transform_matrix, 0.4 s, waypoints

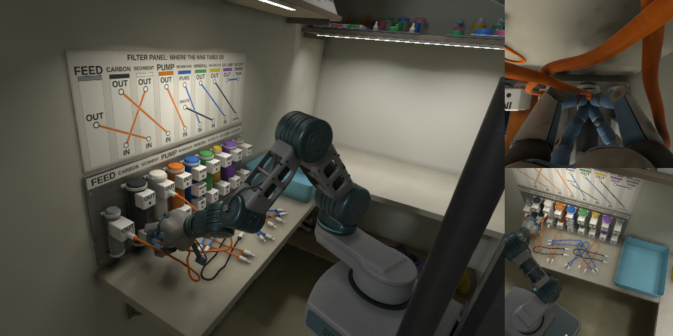R 561 358 939, 81 24 -54, 15 79 59, 5, tips 0 -16 154, 15 0 155, 0 8 152, -8 0 152. Base. Camera -102 664 1472, 64 -65 -40, -68 -72 8
matrix: -0.570 0.154 0.807 0.561 0.557 0.794 0.243 0.358 -0.604 0.588 -0.538 0.939; gripper: 0.005; thumb: 0.000 -0.016 0.154; index: 0.015 0.000 0.155; middle: 0.000 0.008 0.152; ring: -0.008 0.000 0.152
base: 0.000 0.000 0.000

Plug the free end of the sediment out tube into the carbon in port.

matrix: -0.558 0.156 0.815 0.572 0.566 0.790 0.236 0.357 -0.607 0.593 -0.529 0.940; gripper: 0.000; thumb: 0.000 0.015 0.131; index: -0.030 0.000 0.113; middle: 0.000 -0.031 0.115; ring: 0.030 0.000 0.115
